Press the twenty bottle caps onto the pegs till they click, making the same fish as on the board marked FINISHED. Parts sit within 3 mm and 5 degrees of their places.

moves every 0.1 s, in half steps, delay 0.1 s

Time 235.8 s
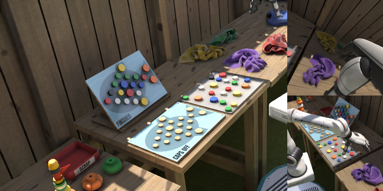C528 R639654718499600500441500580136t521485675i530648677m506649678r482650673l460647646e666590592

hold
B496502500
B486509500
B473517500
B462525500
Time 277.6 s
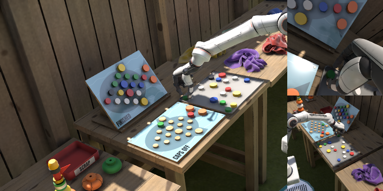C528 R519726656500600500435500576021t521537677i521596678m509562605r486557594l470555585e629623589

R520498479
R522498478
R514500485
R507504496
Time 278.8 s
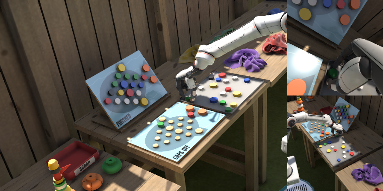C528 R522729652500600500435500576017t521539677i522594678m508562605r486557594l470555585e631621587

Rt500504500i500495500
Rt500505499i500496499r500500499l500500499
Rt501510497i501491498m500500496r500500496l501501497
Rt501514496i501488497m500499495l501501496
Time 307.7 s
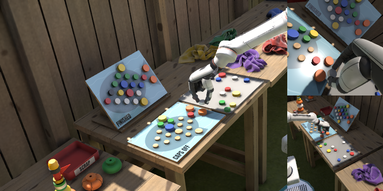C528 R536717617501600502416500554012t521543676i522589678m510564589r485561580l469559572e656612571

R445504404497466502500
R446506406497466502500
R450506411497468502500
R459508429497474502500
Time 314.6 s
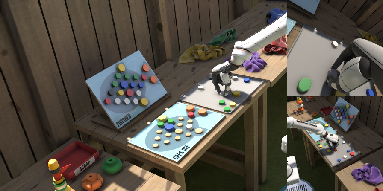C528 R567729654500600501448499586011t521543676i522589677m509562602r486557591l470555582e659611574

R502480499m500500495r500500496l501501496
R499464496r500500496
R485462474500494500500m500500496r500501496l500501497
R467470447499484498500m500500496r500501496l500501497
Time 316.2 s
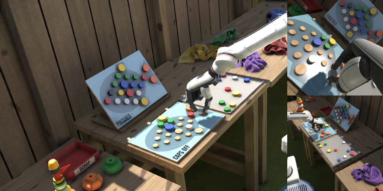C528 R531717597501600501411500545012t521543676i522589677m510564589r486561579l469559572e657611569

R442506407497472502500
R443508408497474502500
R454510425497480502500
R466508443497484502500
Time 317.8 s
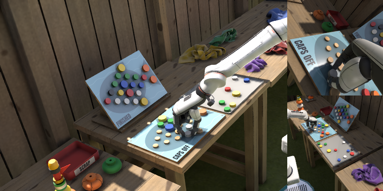C528 R515727571500600500402500521012t521543677i522589677m510564589r486561579l469559572e640615568

R501500502t500506499i501495499
Rt499500500i500499500
Rt500499500i500501500
R503500501t500499500i500502500
Rt500498500i500502500
R503496501t500497500i500503500
R503480501t501496500i500503500
R505464504t501496500i500502500m500499502r500499502l500499502
R522466519500508500500i500502500m500499508
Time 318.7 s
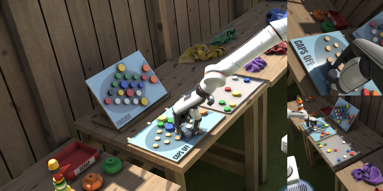C528 R515725571500600500402500522018t521539677i522593678m510564589r486561579l469559572e641615568

R545476537500516500500t500499500m500497511r500497508l500499506
R563484554500520500500i500502500m499499511r500498505l502496506
R573486562500522500500m499500507r500496506l501498508
R578492566502524499500m499500503r500499507
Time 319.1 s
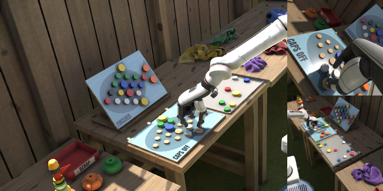C528 R523720578499600500405500531020t522537677i522595678m509561600r486558586l469557577e650613568

R579494567502526499500m500500503l500501504
R579498567501526497500m500500503r500501505l501500503
R578500568501526497500
R578502568502526499500
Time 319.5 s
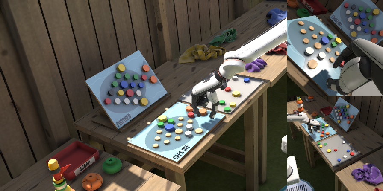C528 R539719592499600499412499548021t521537677i522597678m509561604r486557593l470556583e664611568

R578506566503524498500
R579512567502524496500
R575516565501524497500
R563518554502522499500
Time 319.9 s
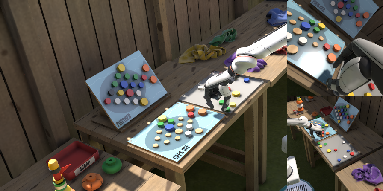C528 R556720606499600499422500563021t521537677i522597678m509561605r486557594l470556584e675611565

R546518539503516498500
R525510522
R507502507502502499500
hold
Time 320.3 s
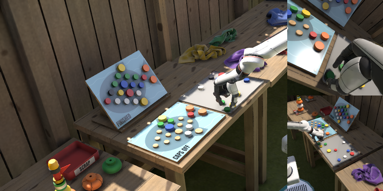C528 R566724615499600500430500572021t521537677i522597678m509561605r486557594l470556584e678611563

hold
R503512501
R503522501
R497518507
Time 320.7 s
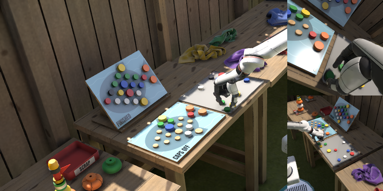C528 R566725615499600500430499572021t521537677i522597678m509561605r486557594l470556584e678611564

R488506515
R483500521
R482500520
R487500513
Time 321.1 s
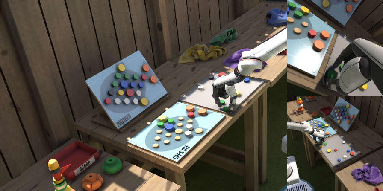C528 R563727618500600500430500572021t521537677i522597678m509561605r486557594l470556584e672611566

R496504505
R503506498
R507508496
R505506497
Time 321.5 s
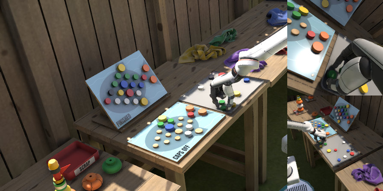C528 R562728619500600500430500572021t521537677i522597678m509561605r486557594l470556584e671611566

hold
hold
Rt500499500
hold
Rt500501500
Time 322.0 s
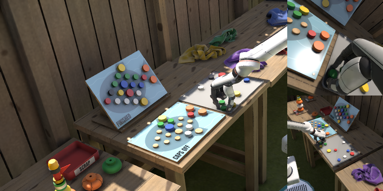C528 R562729618499600500430500572020t521537676i522597678m509561605r486557594l470556584e671611566

R504500502t500504500i499497500
hold
Rt500504500i500497500
R503498501t500504500i500496500
Ri500496500
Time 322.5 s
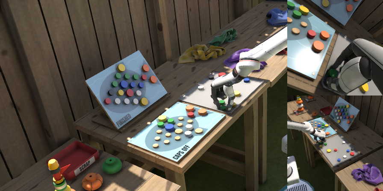C528 R562729619499600500430500572017t522540677i521595678m509561605r486557594l470556584e671611566

Ri500496500
Ri500498500
Rt500506498i501495498m500501498r499500497l500500498
R502484499m500500495r500500496l501500496
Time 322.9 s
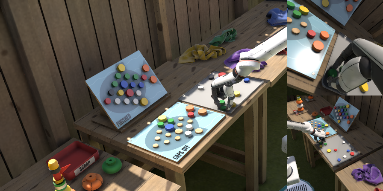C528 R562729619499600500430500572013t522542677i522592678m509561605r486557594l470556584e671611566

R499466498t500504499i500497499r500500496
R476460490500496500500t500505499i500495499m500500495r500500496l501501496
R447466478499492498500m500500496r500500496l501501496
R422474466499488498500t500506499i500494499m500500496r500500496
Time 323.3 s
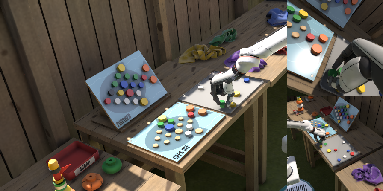C528 R561723618499600500430499571011t522544676i522591677m509562600r486557589l470556580e673611565

R407478459500484500500t501508499i501493499m500500496r500501496l500501497
R400482456500484500500t501509498i501492498m500500496r499501496l500501497
R399486457498484501500t501510498i501491498m500500496r499501496l500501497
R398490456499484503500t501511497i501489497m500500496r499501497l500501497
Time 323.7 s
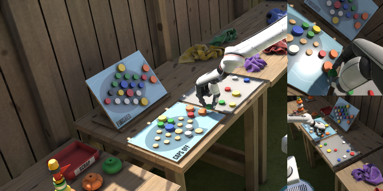C528 R539718608501600500422501562010t522544676i522590678m509562594r486557584l470558575e656612570

R400492456499484503500m500501496r500502497
R400494456499484503500t501512497i501488497l500501498
R399496457498484504500i502488497m500502498r500502498
R400498456498484504500
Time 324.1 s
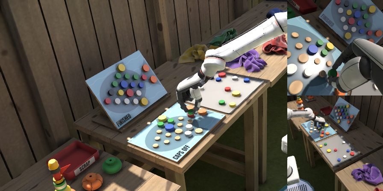C528 R519717600502600501416501554010t522545676i521590678m509563590r486559580l469559573e644614571

R399500455499484503500
R400502456501484504500
R402506458499484506500t501510497i501489497r499501499
R417508467498486504500i501490497
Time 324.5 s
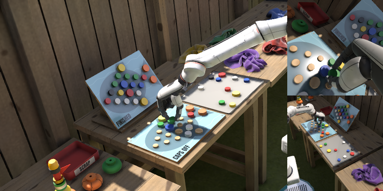C528 R494718589502600501409501542011t522545676i522590678m509564589r486560580l469559572e622624571

R437508475499490503500
R467504486i501489497r500501500
R491498497499498506500t501512497
Ri502488497
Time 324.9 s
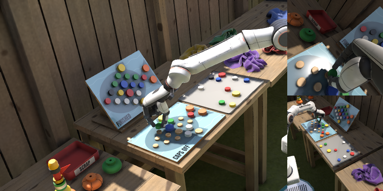C528 R483720584502600500407502536011t522545676i522590678m509564589r485561579l469559572e614629571

R504496502499500503500
R503500501
R502512499
R503528498
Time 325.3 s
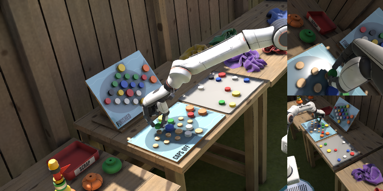C528 R482720584500600500407500536011t522545676i522590678m509564589r486561579l469559572e615628571

R503534498
R503528501
R503516501
hold
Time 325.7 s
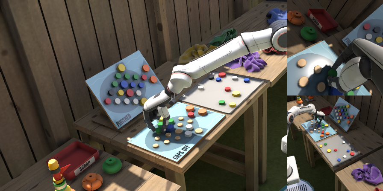C528 R483726584500600500407500536011t522545676i522590678m509564589r486561579l469559572e614629571

hold
Rt501507499i501494499
Rt500501500i500499500
R503498501t500499500i500501500
Rt500499500i500501500
Rt500498500i500502500
R500494500t500497500i500502500
R500478500t500496500i500504500
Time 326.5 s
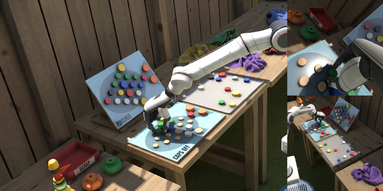C528 R483727584500600500407500536015t521542677i522592678m509564589r486561579l469559572e613630571

R505464504500502500500i500502500m500500501r500500501l500500501
R521466527500508500500t500497500m500499507r500499502l500499502
R537482552500518500500i500501500m500499508r500497509l501497508
R550488575500526500500m500499506r500498506l501498505
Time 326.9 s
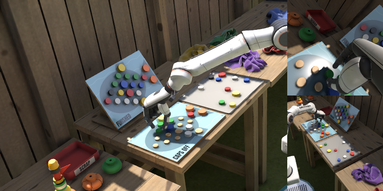C528 R484722586500600500408500538019t521539677i522595678m509564591r486561580l468559573e616628571

R558488586500528500500m500497507r500496506l501498508
R563490593500530500500m499498506r500499507l501499506
R562492591502532499500m499498506
R559494591502532499500m500500503
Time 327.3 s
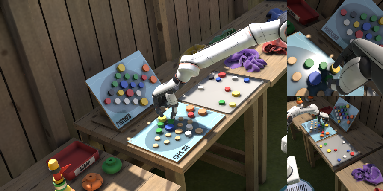C528 R496720604499600499417500556019t521537677i522596678m509560600r486556589l469556582e623623575

R560494592502530499500m500501503
R563496593502530499500
R563496593502532499500
R563496593501532497500m500501501
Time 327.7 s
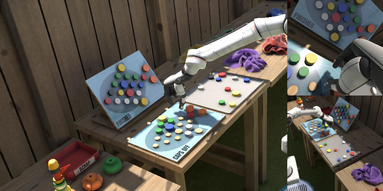C528 R510719626499600499434500575020t521537677i522597678m509561604r486557593l470556584e630620579

R562496591501532497500m500501501
R560498590502532499500
R562500591503530498500
R563500593503530498500
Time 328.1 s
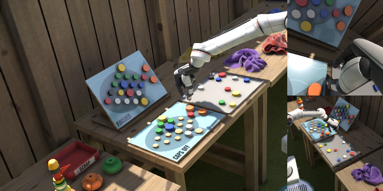C528 R521719643499600499451501587020t521537677i522597678m509562605r486557593l470556584e633619581

R560500592502532499500
R561502594502532499500
R563502593502532499500
R563502593502532499500
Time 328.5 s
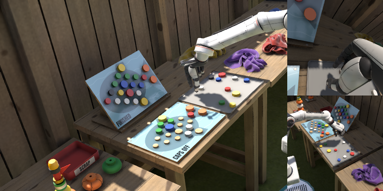C528 R534719663499600499473501596020t521537677i522597678m509562605r486557593l470556584e634620586

R562504591502530499500
R562506591502530499500
R562506591502532499500
R562510591502532499500
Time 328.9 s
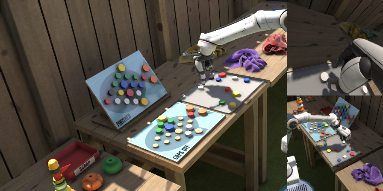C528 R547720683499600499495501600020t521537677i522597678m509562605r486557593l470556584e633622593

R559512588503530498500
R549512573503524498500
R536512553502520499500
R519506528
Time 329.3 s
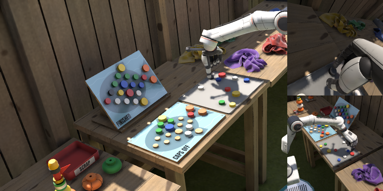C528 R559723701500600499517501599020t521537677i522597678m509562605r486557593l470556584e631626601

hold
R502498499
hold
R502502499
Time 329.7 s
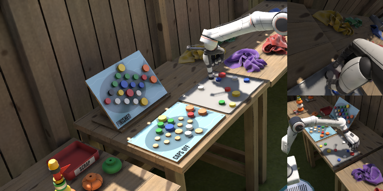C528 R561724705500600499522500598020t521537677i522597678m509562605r486557593l470556584e630628604

R500512500
R500524500
R500524500
R502516499
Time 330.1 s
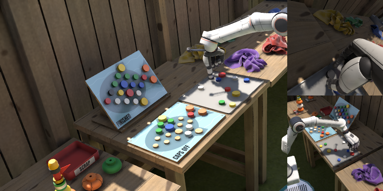C528 R561728705500600500521500598020t521537677i522597678m509562605r486557593l470556584e629629605

R502506499
Ri499500500
Rt500499500
hold
Ri499499500
Rt501501500i500498500
Rt501504500i500495500
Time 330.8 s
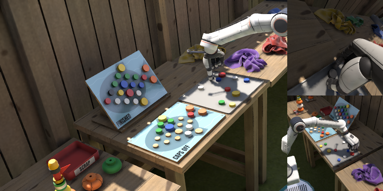C528 R561729705500600500521500598020t521537676i521596678m509562605r486557593l470556584e629629605

R502498499
Rt500504500i500494500
Rt500504500i500495500
Rt500502500i500496499
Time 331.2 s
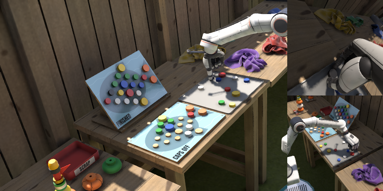C528 R561729705500600500521500598014t521541676i521592678m509562605r486557593l470556584e629629605

Rt500508498i501490497m500500496r500500497l500501497
Rt501512497i502486496r500500496l501500496
R502496499i502488497m500500495r500500496l501501496
R502482499t501512497i502490497m500500495r500500496l501501496
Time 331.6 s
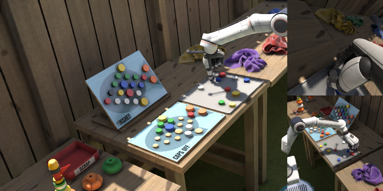C528 R561729705500600500521500598011t521543676i522589678m509562602r486557591l470556582e629629605

R501464497r500500496
R488462475501494502500m500500496r500501496l501501497
R473474449500484500500m500500496r500501496l500501497
R457482425500476500500
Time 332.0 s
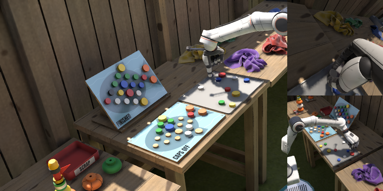C528 R559723701500600500518500598011t521543676i522589678m509562597r486558585l470557577e631626601

R450482415500474500500m500500496r499501496l500501497
R446484406500472500500m500500496l500501497
R445486404500470500500
R446488406498470501500m500501497r500502498l500501498
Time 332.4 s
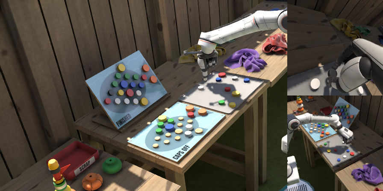C528 R547720683500600501498499600011t521543676i522589677m509562592r486558581l469559574e633622592

R446490406498470501500
R447492408498472501500
R446492406497470499500
R447492408497470499500
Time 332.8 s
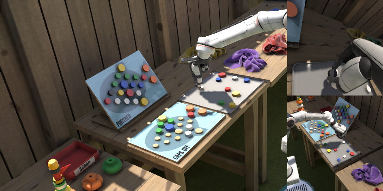C528 R537718665500600501479499598012t521543676i522589677m509563590r486560580l469560572e634620586

R446494406497470502500
R447496408497472502500
R446494409498472501500
R446494409498472501500
